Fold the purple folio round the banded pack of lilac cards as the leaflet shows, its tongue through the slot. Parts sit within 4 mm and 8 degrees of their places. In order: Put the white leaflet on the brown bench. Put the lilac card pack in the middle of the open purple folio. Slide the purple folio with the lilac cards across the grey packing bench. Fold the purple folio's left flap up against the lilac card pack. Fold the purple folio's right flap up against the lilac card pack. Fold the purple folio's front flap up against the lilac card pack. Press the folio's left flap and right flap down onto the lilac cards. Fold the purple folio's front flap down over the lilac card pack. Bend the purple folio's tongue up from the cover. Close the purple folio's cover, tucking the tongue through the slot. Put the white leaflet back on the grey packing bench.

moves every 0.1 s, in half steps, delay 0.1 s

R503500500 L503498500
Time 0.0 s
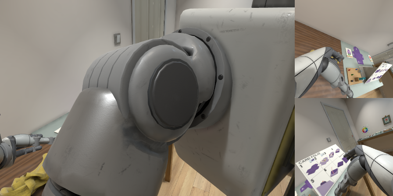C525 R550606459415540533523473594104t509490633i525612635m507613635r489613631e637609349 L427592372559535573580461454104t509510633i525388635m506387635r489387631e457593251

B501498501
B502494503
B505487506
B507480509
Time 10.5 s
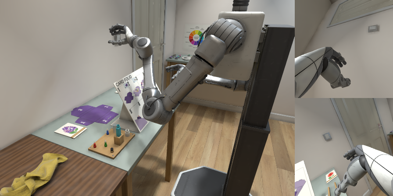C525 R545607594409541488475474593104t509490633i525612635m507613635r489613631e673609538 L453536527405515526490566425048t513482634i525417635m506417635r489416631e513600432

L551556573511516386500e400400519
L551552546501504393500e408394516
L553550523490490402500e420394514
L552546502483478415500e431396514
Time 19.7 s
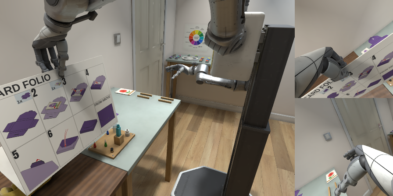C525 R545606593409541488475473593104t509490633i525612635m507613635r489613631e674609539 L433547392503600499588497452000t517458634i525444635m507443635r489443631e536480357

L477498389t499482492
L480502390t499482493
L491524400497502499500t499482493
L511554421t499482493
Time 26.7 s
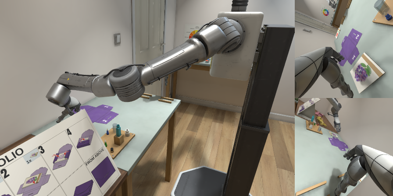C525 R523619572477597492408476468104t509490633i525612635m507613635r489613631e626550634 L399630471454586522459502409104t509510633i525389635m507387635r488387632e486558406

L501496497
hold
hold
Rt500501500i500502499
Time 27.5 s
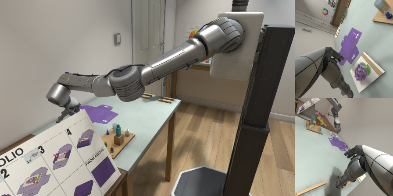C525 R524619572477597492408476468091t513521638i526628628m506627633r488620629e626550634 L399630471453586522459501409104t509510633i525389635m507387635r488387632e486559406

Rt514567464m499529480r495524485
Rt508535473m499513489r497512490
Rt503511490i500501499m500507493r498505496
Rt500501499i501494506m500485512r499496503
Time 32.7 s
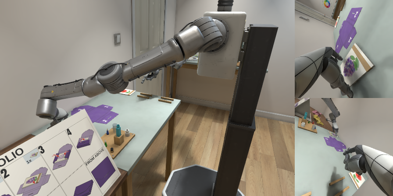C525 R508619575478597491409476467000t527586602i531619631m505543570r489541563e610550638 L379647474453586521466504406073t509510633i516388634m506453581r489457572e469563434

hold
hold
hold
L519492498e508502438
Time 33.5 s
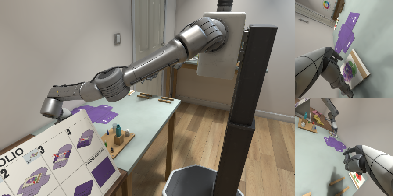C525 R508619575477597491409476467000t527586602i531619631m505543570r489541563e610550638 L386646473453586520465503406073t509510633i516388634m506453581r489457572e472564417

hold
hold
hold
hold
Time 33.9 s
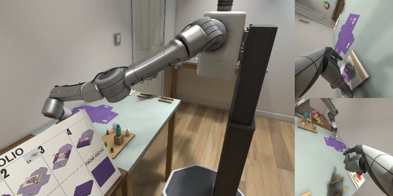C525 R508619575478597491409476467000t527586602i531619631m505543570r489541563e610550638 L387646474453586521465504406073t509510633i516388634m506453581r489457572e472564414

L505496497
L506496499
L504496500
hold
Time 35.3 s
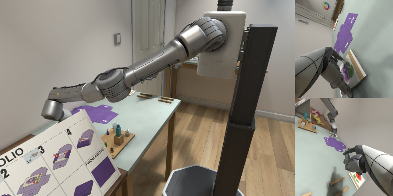C525 R508619575477597491409476467000t527586602i531619631m505543570r489541563e610550638 L386649474453586521464504407073t509510633i516388634m506453581r489457572e472565418

L503508501
L503506501
L504506498
L504496498
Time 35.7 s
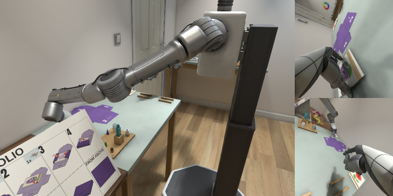C525 R508619575477597491409476467000t527586602i531619631m505543570r489541563e610550638 L386651474453586521464504407074t509511633i516388634m506453581r489457572e472566420

Li500499500
hold
hold
hold
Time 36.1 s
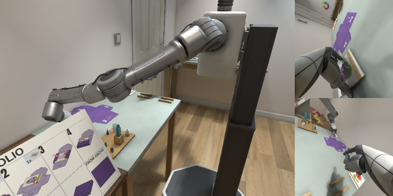C525 R508619575478597491409476467000t527586602i531619631m505543570r489541563e610550638 L386651474453586521464504407074t509511633i516388634m506453581r489457572e472566420

hold
Lt501495501i500503501
L502500499t501493501i500506501
L504504498t501493501
L504506500t501493501i500505500
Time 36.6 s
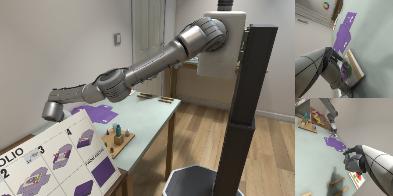C525 R508619575477597491409476467000t527586602i531619631m505543570r489541563e610550638 L386650474453586521464504407071t509509633i516391635m506453581r489457572e472566420

L504508500502500499500t501492501i500506500
Li501507501
L504506500t501491501i501508501
Lt500494501i501505501m500500499
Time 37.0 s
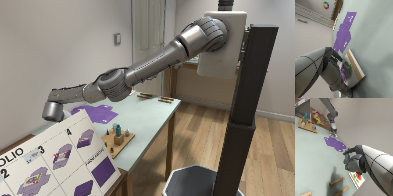C525 R509619575477597491409476467000t527586602i531619631m505543570r489541563e610550638 L386650474452585521465504407069t509509633i515394635m506453581r489457572e472566421

L507504501t500490502i501510502m500500497r500500498
L507504501t500489502i501510502m500500496r500500497
Lt501488502i502510502r500500497
Lt501488502m500500497r500500497
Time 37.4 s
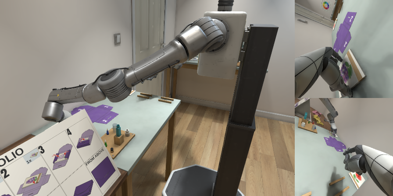C525 R508619575477597491409476467000t527586602i531619631m505543570r489541563e610550638 L386650474453585521465504407068t509508633i515396635m506453578r489457570e472566421

Lt501488502m500500497r500500497
Lt500488502m500500497r500500497
Lt500488502i501509501m500500497r500500497
L504502500t500488502m500500497r500499497
L506496499t500488502m501500497
L506490499t500488502m500499497r500499498
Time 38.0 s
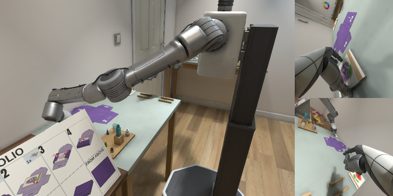C525 R508619575477597491409476467000t527586602i531619631m505543570r489541563e610550638 L386650474453585521465504407067t509508633i515396635m506453572r489456564e472566421

L504478498t501488502r500499498
L503464501500498500500
L507450506500492500500
L516450515500482500500
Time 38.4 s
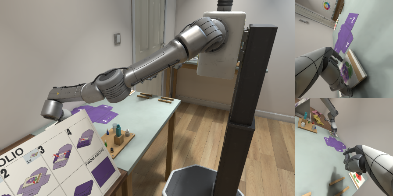C525 R508619575478597491409476467000t527586602i531619631m505543570r489541563e610550638 L386647474453586521465504406067t509507633i516396635m507452570r489455562e472565416

L525464528500472500500
L532482540500466500500e493452466
L531492538501470502500
L525496530501474502500e486460498
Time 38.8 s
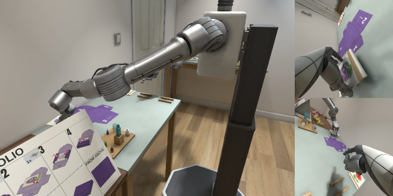C525 R508619575477597491409476467000t527586602i531619631m505543570r489541563e610550638 L389640479450586512482503402067t509507633i516396635m506452570r489455562e473557405

L524498526502478499500e499498498
L531498536504478498500e524554491
L539500544503472501500e550610494
L536498547501462502500
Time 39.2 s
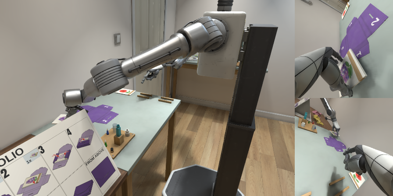C525 R508619575477597491409476467000t527586602i531619631m505543570r489541563e610550638 L394640485450586504498503400067t509507633i516396635m506452570r489455562e473555403

L532496544501456502500
L532498544501456502500
L533500546499456503500
L533500546499456503500
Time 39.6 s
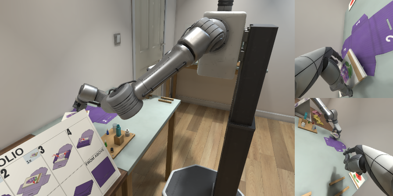C525 R508619575477597491409476467000t527586602i531619631m505543570r489541563e610550638 L402640494450586491525504403067t509507633i516396635m506452570r489455562e484578407

L534498544499456503500
L534498544501456502500
L535500545500456500500
L535502545497456499500
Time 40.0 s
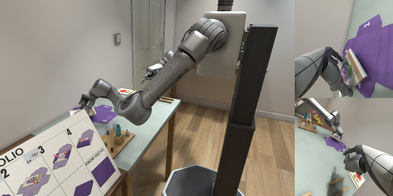C525 R508619575477597491409476467000t527586602i531619631m505543570r489541563e610550638 L408639504454586477552505415067t509507633i516396635m506452570r489455562e492592420

L535502545497458499500
L535500545498458501500
L534502544498456501500
L530508539497456499500
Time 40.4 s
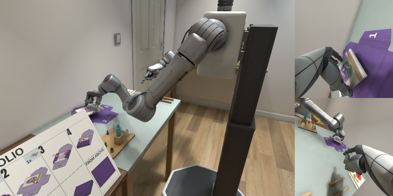C525 R508619575477597491409476467000t527586602i531619631m505543570r489541563e610550638 L415639514463586465574505433067t509507633i516396635m506452570r489455562e497599438

L521522525499458498500e510498586
L510532513499464498500e500490564
L505532502497476499500e497490539
L501520497
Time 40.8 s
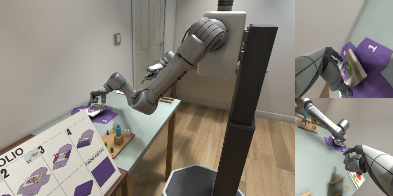C525 R508619575477597491409476467000t527586602i531619631m505543570r489541563e610550638 L420643520475586456590504457067t509507633i516396635m506452570r489455562e499599454

L503510496500498500500
hold
hold
hold
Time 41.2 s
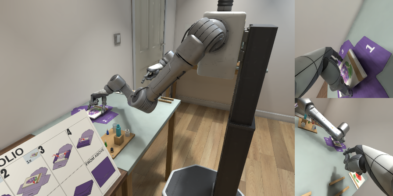C525 R508619575477597491409476467000t527586602i531619631m505543570r489541563e610550638 L420646520477586454592504461067t509507633i516396635m506452570r489455562e499599456

hold
hold
L498500496t503489502i499510501r500499500
Lt503489502
L498500496t503489502
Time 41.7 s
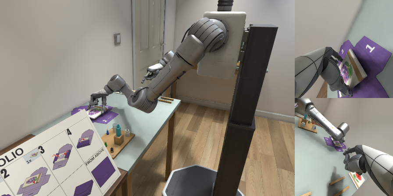C525 R508619575477597491409476467000t527586602i531619631m505543570r489541563e610550638 L420647520477586454592504461067t509507633i516396635m506452570r489454561e499599456

Lt503489502
Lt503489502
Lt503489502
L502504499t503489502
L503512501t503489502
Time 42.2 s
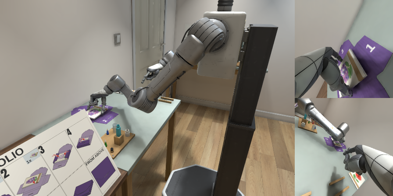C525 R508619575477597491409476467000t527586602i531619631m505543570r489541563e610550638 L420647520477586454592504461067t509507633i515396635m506452570r489454562e499599456

L503516501t503489502
L502512499
L501508497
L501506497
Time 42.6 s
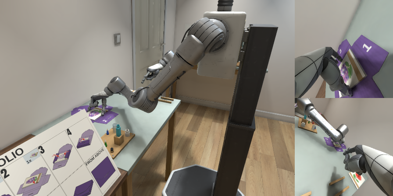C525 R508619575477597491409476467000t527586602i531619631m505543570r489541563e610550638 L420650520477586454592504461067t509507633i515396635m506452570r489454562e500599457

hold
L503506496
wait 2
L501498497500500500500
hold
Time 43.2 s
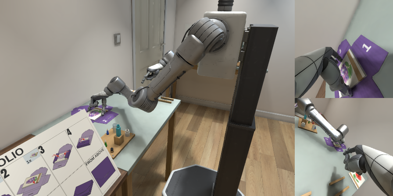C525 R508619575477597491409476467000t527586602i531619631m505543570r489541563e610550638 L420650520477586454592503461067t509507633i514396635m506452570r489454562e500599458

hold
hold
hold
Lt501495501i501505501
Lt500501500i499500500
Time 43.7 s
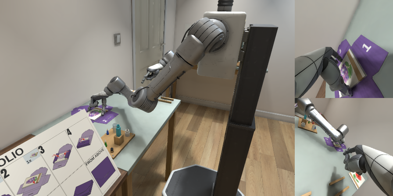C525 R508619575477597491409476467000t527586602i531619631m505543570r489541563e610550638 L420650520477586454592503461068t509508633i515395635m506452570r489454562e500599458

Li500499500
hold
Lt500501500i500499500
Li500499500
Lt500504500i500495500m500500501
Lt500502500i501493499m500501505r500502505
Li501495499m500500506r500501506
Lt500499501i501499500m500500507r500501506
Li501499500m500500506r500501505
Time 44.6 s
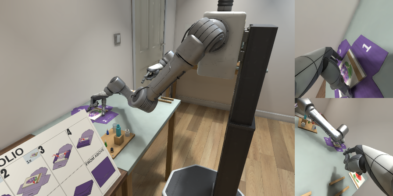C525 R508619575477597491409476467000t527586602i531619631m505543570r489541563e610550638 L420650520477586454592503461076t509512632i515388634m506453572r489455564e500599458

Lm500501504
L501496497r500501503
L501490497501498502500m500500501
L500480491510498498500
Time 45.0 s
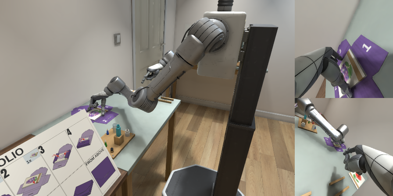C525 R508619575477597491409476467000t527586602i531619631m505543570r489541563e610550638 L420650520477586454592503461074t509511633i516388634m506453580r489456570e500599458

L498468486523500491500
L493452477532500489500
L488438470536500487500
L490444474528500489500
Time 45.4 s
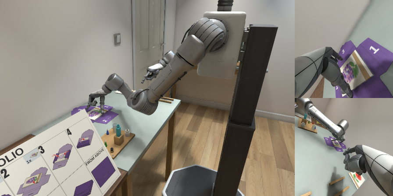C525 R508619575477597491409476467000t527586602i531619631m505543570r489541563e610550638 L420644519481592465592504462074t509511633i516388634m506453580r489457571e500600451

L495468485
L500490496504500498500
hold
L502500499
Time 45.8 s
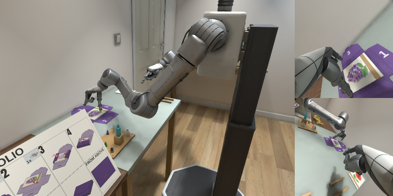C525 R508619575477597491409476467000t527586602i531619631m505543570r489541563e610550638 L418637516486596477592505462074t509511633i516388634m506453580r489457571e499600446

B496502500
B484506500
B469512500
B457516500
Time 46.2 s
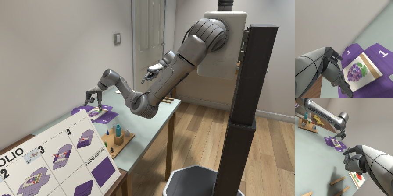C525 R509620574478597491409476468000t527586602i531619631m505543570r489541563e611550636 L419638515486596477592504462074t509511633i516388634m506453580r489457571e501600444

B452519499
B455517499
B466513500
B483507500
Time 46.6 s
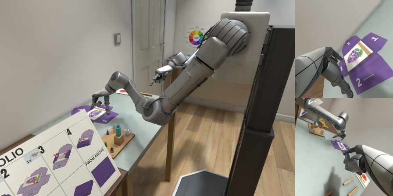C525 R525618558477597492409476468000t527586602i531619631m505543570r489541563e625550622 L434636499485596478592505462074t509511633i516388634m506453580r489457571e514601430

hold
hold
hold
hold
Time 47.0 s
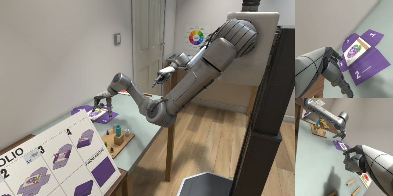C525 R526620556478597491408476468000t527586602i531619631m505543570r489541563e628550619 L436638497486596477592504462074t509511633i516388634m506453580r489457571e517600427

hold
hold
hold
hold
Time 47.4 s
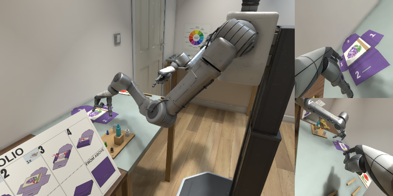C525 R527619556477597492409476468000t527586602i531619631m505543570r489541563e628550619 L437637497485596477592505462074t509511633i516388634m506453580r489457571e517600427

hold
hold
R480504490500496500500 L501482493505502496500t500497501i500503501
R451512481502494499500 L497466488509506491500t501493501i500506501
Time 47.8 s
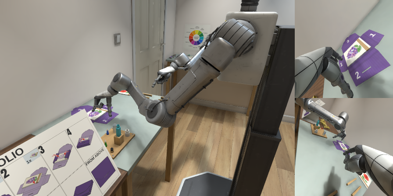C525 R526619556477597491409476468000t527586602i531619631m505543570r489541563e628550619 L436637497486596477592505462074t509511633i516388634m506453580r489457571e517600427

R420520472501492497500 L492450484513506489500t501490501i500509501
R404524466501492497500 L491442480513506489500t502490500i500510500
R395526461502492499500 L490438474512506488500i500510500
R395526461502492499500 L489438468512508488500i500510497
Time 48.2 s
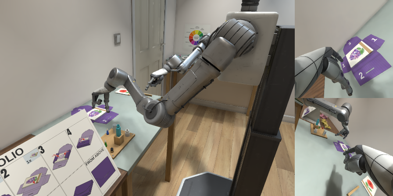C525 R512623552479597490410477463000t527586602i531619631m505543570r489541563e612554617 L435629495491598485591502459060t510501635i516398636m506453580r489457571e515599423

R397526461502492499500 L488444466512508488500t501498499i500510494
R397526461502492499500 L487452464510508489500t501495500i500510491
R395528462502492499500 L490464469509506487500t502492497i500510491
R396528463502492499500 L491474476510506489500t502490493i500510494
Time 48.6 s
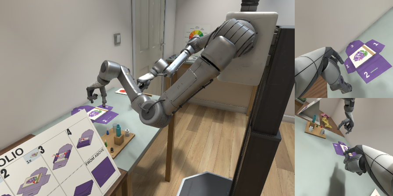C525 R491629544481598490412479457000t527586602i531619631m505543570r489541563e589557609 L433618489499600493589498454047t511496634i516412630m506453580r489457571e511595417

R396526463502492499500e388490434 L496486487507504492500t503490490i501510497
R396526463502492499500e389486425 Lt502490491i500503499
R396528463502494499500e390484413 Lt502490495i500503500
R401534465502494499500e395486402 Lt501491498i500502500
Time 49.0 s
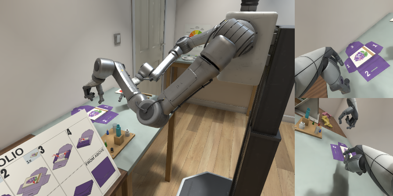C525 R469636537484598490415481452000t527586602i531619631m505543570r489541563e567555596 L432614486505600498587495451029t514483624i517423624m506453580r489457571e509594415

R422546471503492501500e412496400 Lt500498502i500501500
R448558479503492501500 Lt499499502i501507498m500500499r500500499
R475558490503494501500 Lt499505499i500501500m500501500r499500500
R490546498503494501500 Lt500501498r500500501
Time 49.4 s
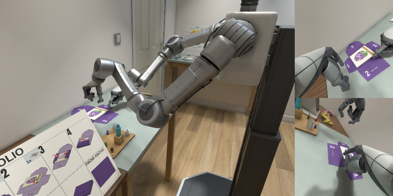C525 R453644531485598490417482447000t527586602i531619631m505543570r489541563e549554577 L432615486505600498587495451022t515477624i517424624m506453580r489457571e509594415

R501536502 Lt500500498m500500501r500500501
R503524501500498500500 L503496501t501495499
R510512502 Lt501493499i501506498m500499499r500500499
R513504500 Lt501486497i502514495m500500497r500500497
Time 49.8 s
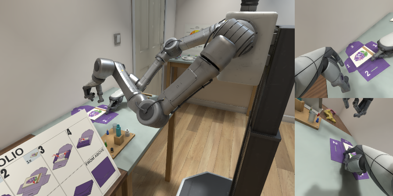C525 R450653530486599490419483444000t527586602i531619631m505543570r489541563e545557569 L432615486505600498587495451022t515477622i517425624m507453580r489457572e509594415

R521504501i500499500 Lt500499500i500499500m500500501r500500499
R524502500 Lm500500501r500500501
R532502502i500496501
R539502503 Lr500500501
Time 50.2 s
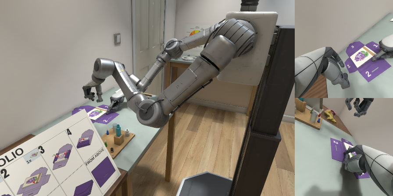C525 R452654530485598490419482444000t527586602i531622630m505543570r489541563e548558572 L432615486505600498587495451014t516471621i518428623m507453580r489457570e509594415

R551502504i500495501
R562502504i500495502
R567500506i500495502
R567500506
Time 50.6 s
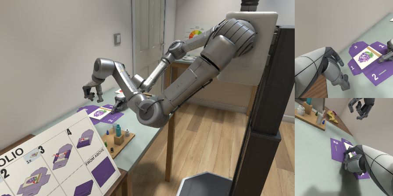C525 R461654531485598490419482444000t527586602i531621630m505543570r489541563e556562581 L432614486505600498587495451018t516474622i517425623m507453580r489457572e509594415

R567502506i500495502
R568502503i500495502
R568502503
R568502503
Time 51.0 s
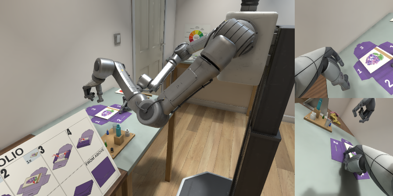C525 R473654532485598490419482444000t527586602i531620631m505543570r489541563e568567590 L432614486505600498587495451018t516474622i517425623m507453580r489457572e509594415

R567502501i500495502
R566502499
R566504495
R566502495 L503498501
